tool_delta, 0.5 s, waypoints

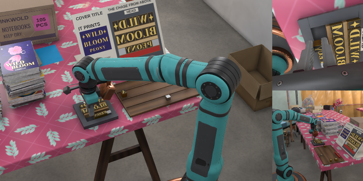R -198 1316 1352, 0 100 0, -41 0 91, 16. Camera 1378, 0 66 75, 100 1 0

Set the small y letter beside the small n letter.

R503500514500500500496
